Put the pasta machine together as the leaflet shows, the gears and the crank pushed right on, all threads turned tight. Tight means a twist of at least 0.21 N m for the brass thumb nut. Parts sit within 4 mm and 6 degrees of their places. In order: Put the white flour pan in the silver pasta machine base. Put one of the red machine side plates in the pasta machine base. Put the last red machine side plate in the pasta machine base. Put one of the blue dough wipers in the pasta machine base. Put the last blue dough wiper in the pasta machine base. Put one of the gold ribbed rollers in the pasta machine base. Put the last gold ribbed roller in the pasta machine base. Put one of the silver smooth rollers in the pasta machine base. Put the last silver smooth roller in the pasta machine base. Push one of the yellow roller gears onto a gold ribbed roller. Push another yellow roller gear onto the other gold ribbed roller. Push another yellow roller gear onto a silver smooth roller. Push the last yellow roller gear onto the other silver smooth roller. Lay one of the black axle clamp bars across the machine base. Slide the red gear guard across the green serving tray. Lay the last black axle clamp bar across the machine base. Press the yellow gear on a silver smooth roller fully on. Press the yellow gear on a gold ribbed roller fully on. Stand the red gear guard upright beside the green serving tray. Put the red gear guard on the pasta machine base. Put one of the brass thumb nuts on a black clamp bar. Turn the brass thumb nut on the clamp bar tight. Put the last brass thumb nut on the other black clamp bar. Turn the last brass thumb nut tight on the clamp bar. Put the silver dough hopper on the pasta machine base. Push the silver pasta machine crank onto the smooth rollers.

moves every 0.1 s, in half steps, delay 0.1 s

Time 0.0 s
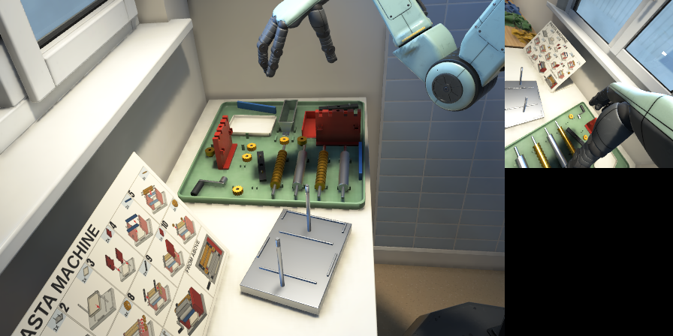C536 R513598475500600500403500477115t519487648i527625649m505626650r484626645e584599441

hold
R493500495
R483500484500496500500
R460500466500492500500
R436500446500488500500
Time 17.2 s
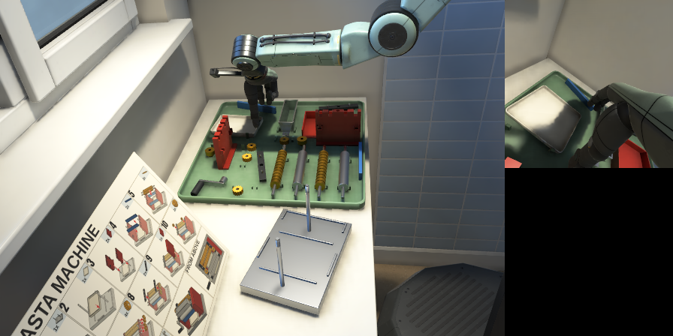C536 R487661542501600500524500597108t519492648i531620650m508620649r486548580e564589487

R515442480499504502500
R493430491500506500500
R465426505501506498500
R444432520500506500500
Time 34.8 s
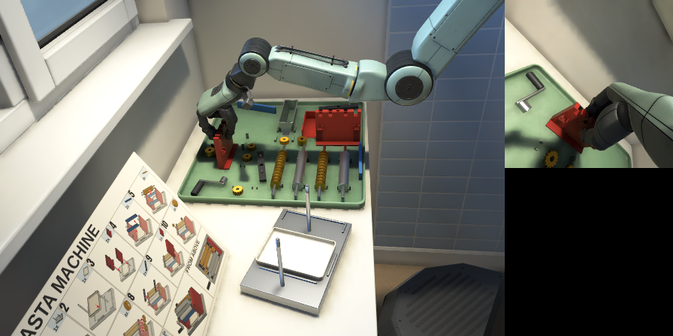C536 R460658509503598521402500518012t520539649i531569650m509570650r486549580e571616480

R500454500t504533485i497483493m499483491
R500454500t503531486r500500496
R500462500t503531487i497482494m498483492r500500497
R500478500i496483493r500500497
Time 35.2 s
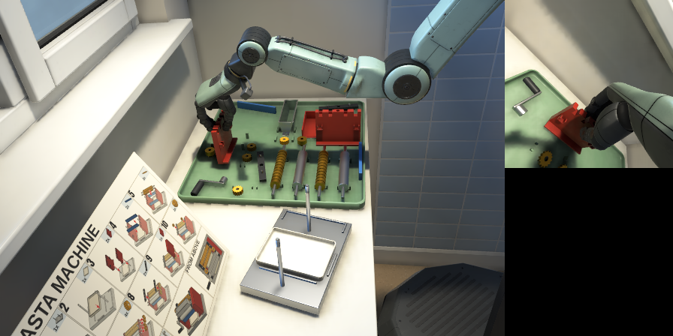C536 R460651509503598521402499518008t520542648i531569649m510569649r486549576e570615480

Rr500501497
hold
Rr500501497
R502496496
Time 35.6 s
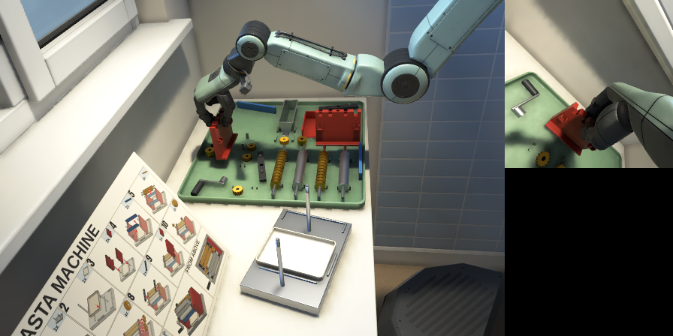C536 R459648509503598521402499518008t520542648i529569650m507568650r486549572e570614480

R503492486500496500500t503532486i498482493r500501497
R508488469500490500500
R517480442500482500500
R525472417500474500500r500501498
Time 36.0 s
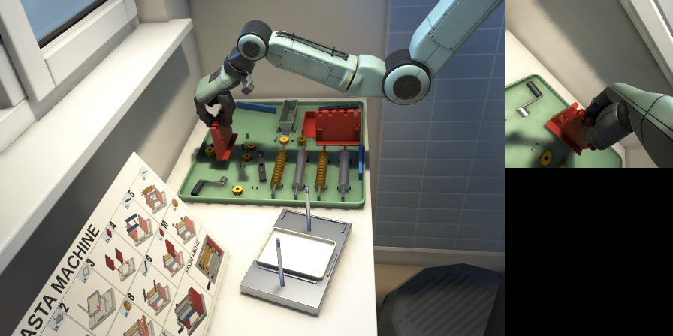C536 R460647506503598521401499515008t520542648i530569650m507568650r486551569e571615479

R531468398500468500500
R533466388498464499500
R533464384498464499500
R533464384498464499500
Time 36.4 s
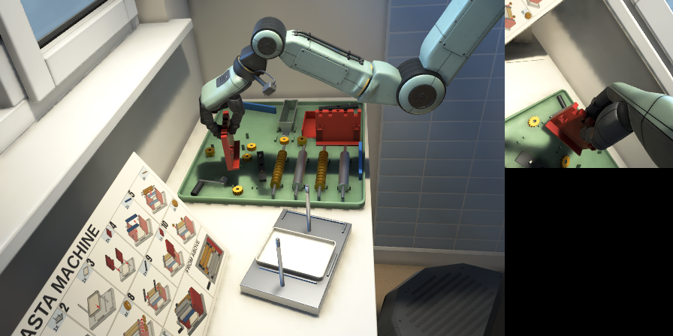C536 R466641485497598521400499491008t520542648i530569650m507568650r486551567e576619473

R534464384498462499500
R534462384498462499500
R533464384496462498500
R533464384496464498500
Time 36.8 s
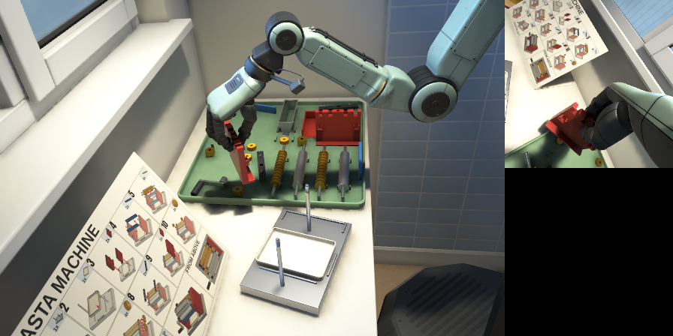C536 R473633459491598520407498464008t520542648i530569650m507568650r486551567e579620467

R533464384497464501500
R533464384497462501500
R534464384498462499500
R533462384498464499500
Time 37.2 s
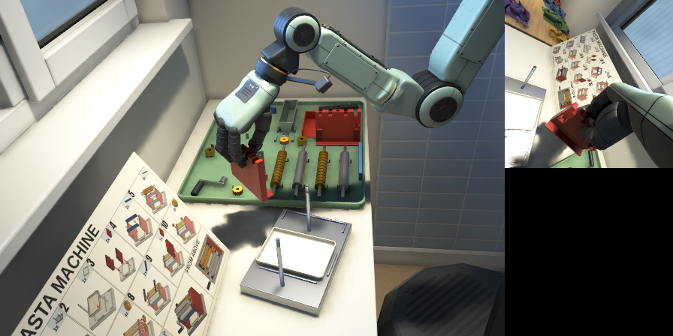C536 R481626433485598515421498439008t520542648i530569650m507568650r486551567e579620461

R532462386498464499500
R532464386496462498500t502532487
R531468392496464498500
R528474401498468499500
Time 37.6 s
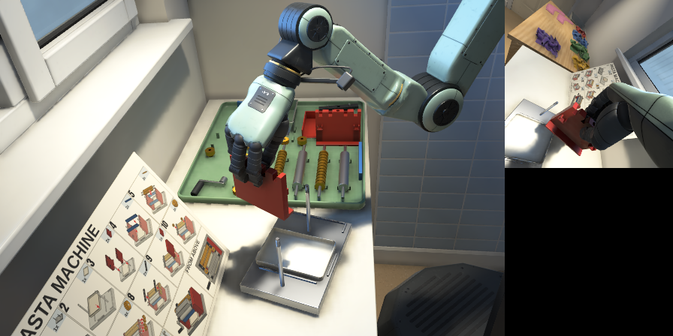C536 R489618405482598509444497417008t520542648i530569650m507568650r486551567e574616450

R520488424497476501500
R513500451497484501500
R507506477
R502506494498498499500
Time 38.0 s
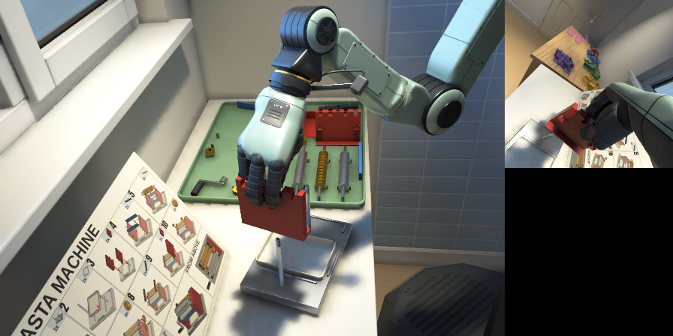C536 R492617390480598506457497410008t520542648i530569650m507568650r486552567e573614446

hold
R502500501
R502498501
R502498501
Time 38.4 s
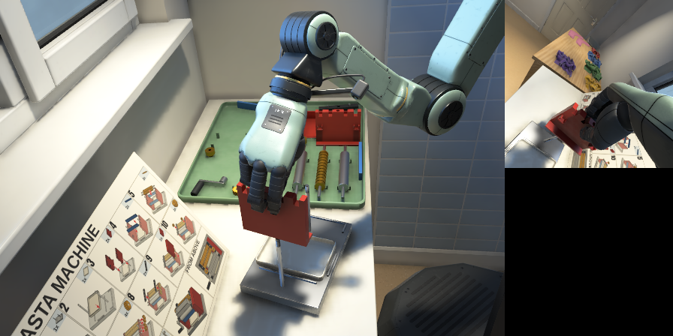C536 R493618389480598505458496409008t520542648i530569650m507568650r486551567e574614446

hold
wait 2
R502498501500498500500
R502500501503494499500t501532486
R502502501503492499500
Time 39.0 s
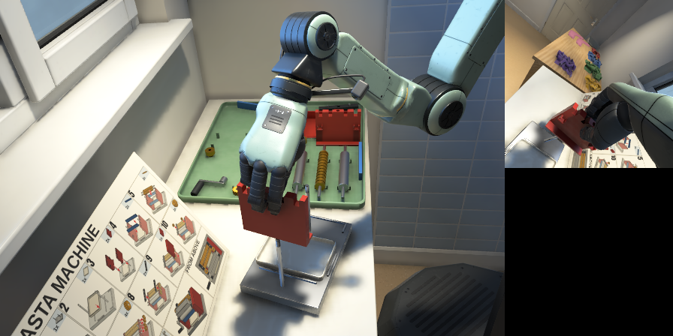C536 R493618390480598505458496409008t520542648i530569650m507568650r486552567e574614446

R502504501
R502506501
R502508501
R502508501
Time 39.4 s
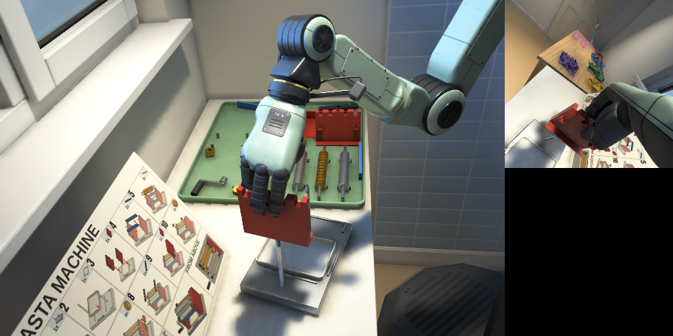C536 R493620390481598505462497408008t519542648i530568650m507568650r486552567e574614446

R502508501
R500506500
R500506500
R502504501
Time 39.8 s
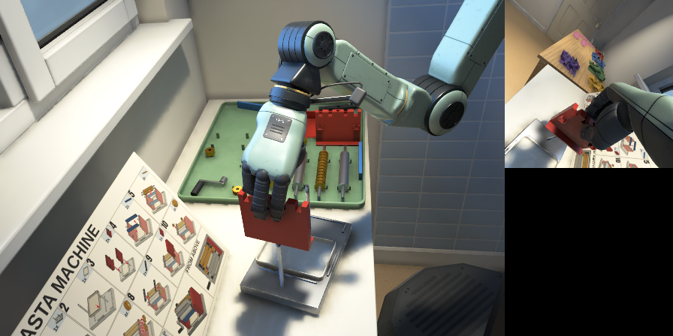C536 R493622390481598505461497408008t519542648i530568650m507568650r486551567e575615447

hold
hold
hold
hold
R500506500
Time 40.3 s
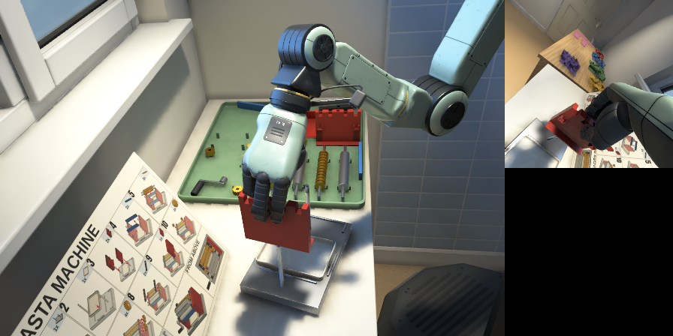C536 R493623390481598505461497408008t519542648i530568650m507568650r486551567e575616447

R500518500
R502536501
R502552501
R502564501
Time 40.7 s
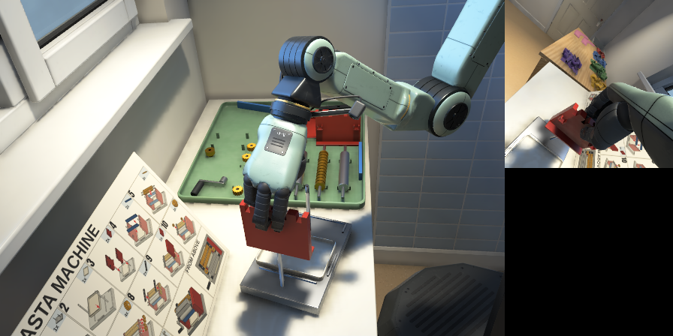C536 R493630390481598505461497408008t519542648i530568650m507568650r486552567e577617448

R502568501500500500500
R502566501
R502558501
R502540501
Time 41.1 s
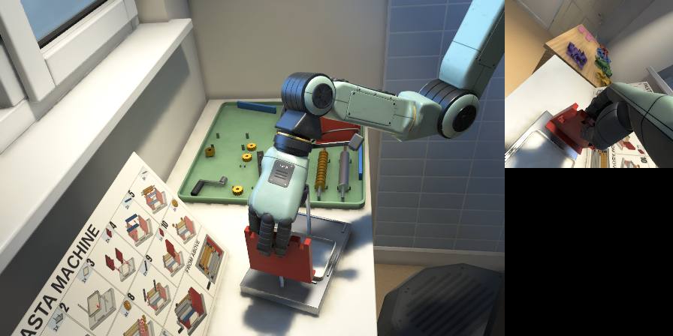C536 R493645390481598505462498408008t519542648i530568650m507568650r486551567e583620450

R501522503
R500508500
hold
hold
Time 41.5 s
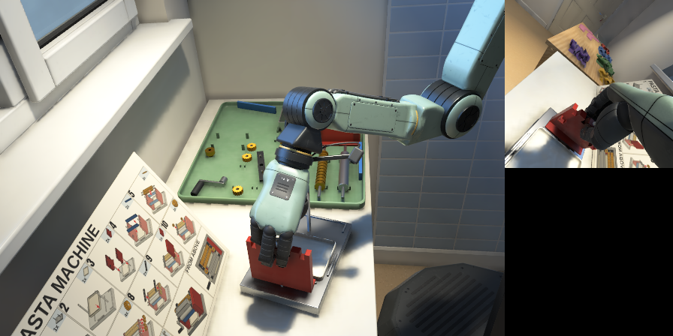C536 R493650390481598505462498408008t519542648i530568650m507568650r486551567e585621451

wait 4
R501496503
hold
hold
hold
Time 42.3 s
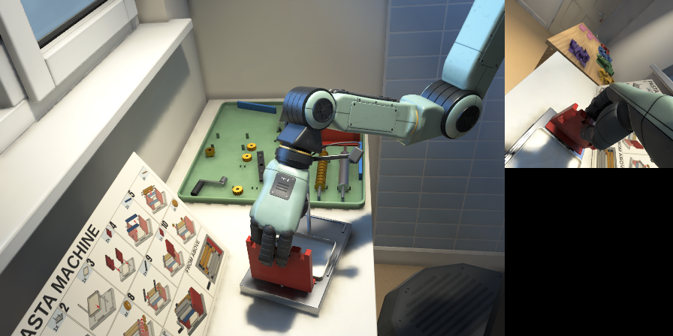C536 R493650390481598505462497408008t519542648i530568650m507568650r486551567e585621452

R502498501500502500500
R503500499500506500500
R503502499500506500500
R500504500
R500506500
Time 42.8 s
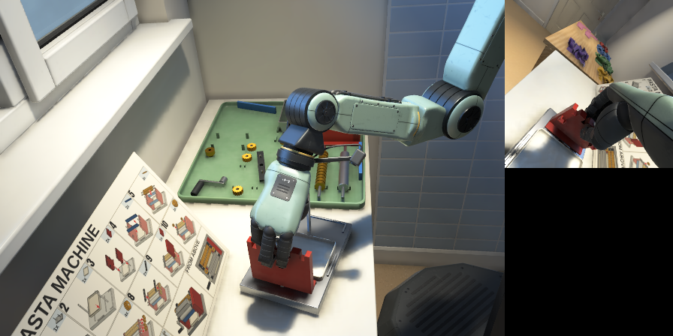C536 R493650390481598506459497409008t519542648i530568650m507568650r486551567e586621452

R501506503
R501508503
hold
hold
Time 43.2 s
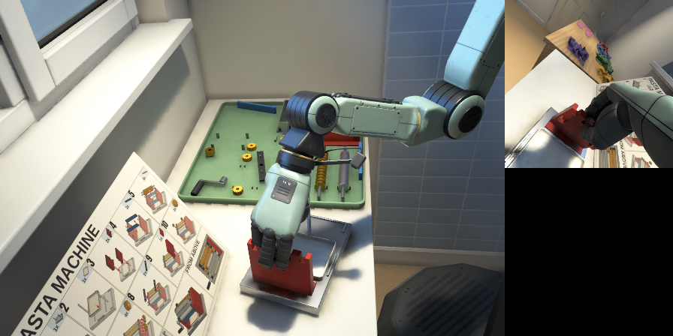C536 R493652390481598506459497409008t519542648i530568650m507568650r486552567e586622452

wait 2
R500500500t501517495i499491497m500492496
Rt500501500i500500501m500499500
Rt500499500i500501500m500501500
hold
Rt500500499i500501499m500501499
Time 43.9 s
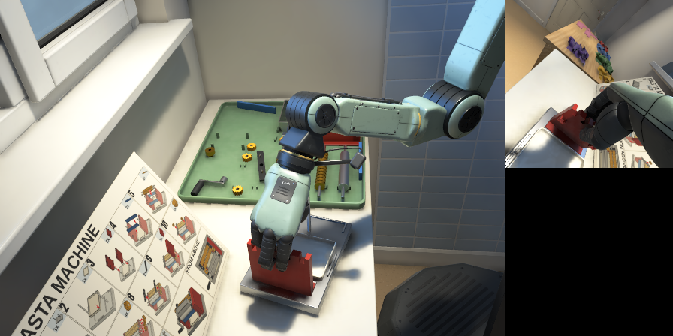C536 R493652390481598506459497409012t519539649i530570650m508570650r486552567e586622452

hold
R502494501t500496500i500505500m500505500r500500501
R502486501t500494500i500507500m500508500r500498506
R500470500t500496500i500505500m500506500r500497508
R500458500t500499500r500497508
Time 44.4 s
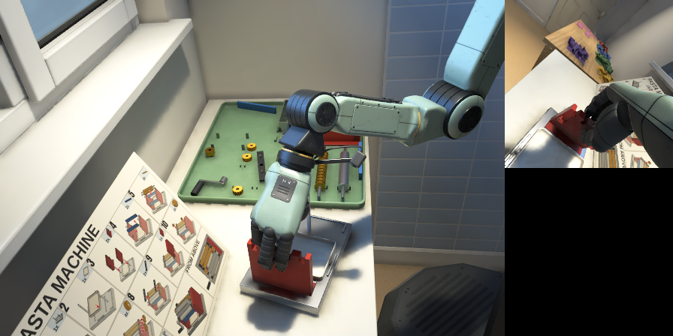C536 R493651390481598506459497409019t519536648i530574650m508575650r486551569e586622452

R500460500m501500500r500499506
R500472500i501500500r500500505
R500486500
R500494500t500501500
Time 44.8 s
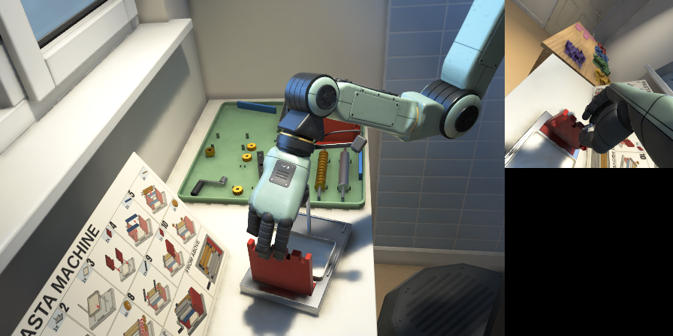C536 R493643390481598506459497409023t519535648i530577650m508577650r486548578e584620451

hold
hold
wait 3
R500502500
hold
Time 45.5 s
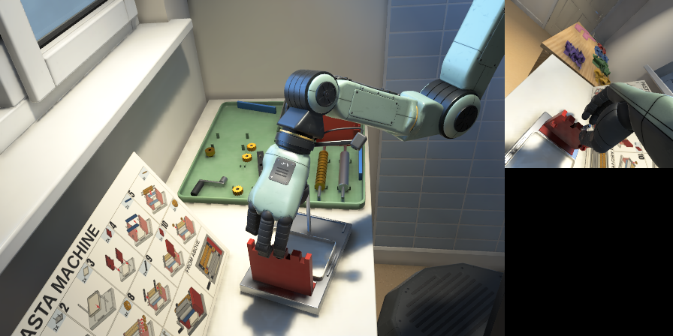C536 R493642390481598506459497409022t519536648i531576650m509577650r486548580e583620450

hold
hold
R500496500
R500488500e500488500
R500474500e502474501
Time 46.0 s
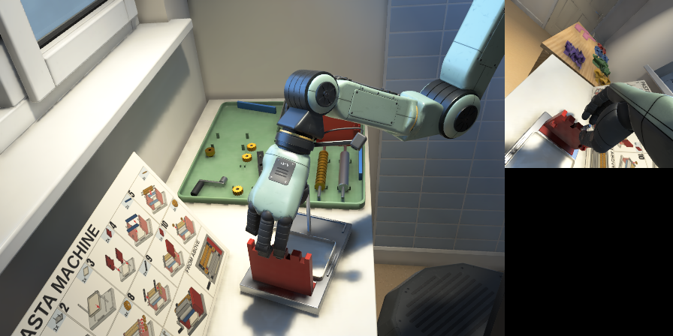C536 R493641390481598506459497409022t519536648i531576650m509577650r486548580e583619450

R500462500e502462501
R500454500e500458500
R500448500e498456499
R500450500e498458499
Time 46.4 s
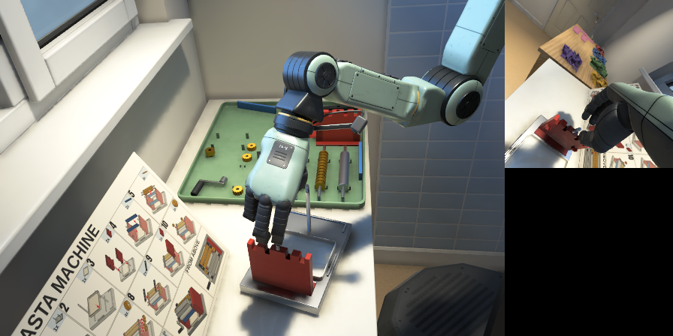C536 R493633390481598506459497409022t519536648i531576650m509577650r486548580e583613450

R500456500e500460500
R500464500e502462501
R500464500e502462501
R500462500e502462501
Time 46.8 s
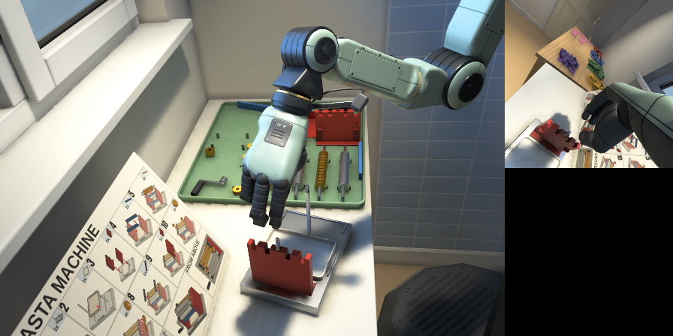C536 R493623390481598506458497409022t519536648i531576650m509577650r486548580e583603450

R500460500e502460501
R500458500e502460501
R500458500e502460501
R500460500e502460501
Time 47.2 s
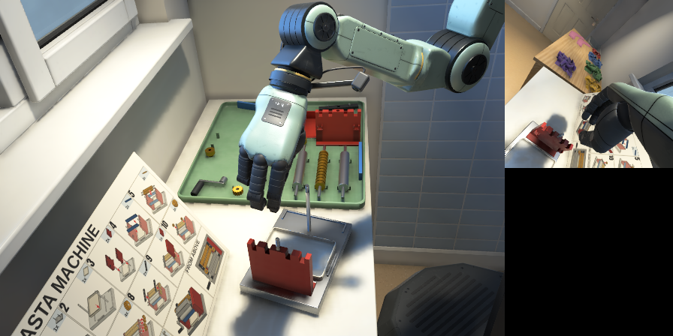C536 R493614390481598506459497409022t519536648i531576650m509577650r486548580e583594450

R500462500e502460501
R500464500e504462502
R502474501e506464502
R502486501e506478502
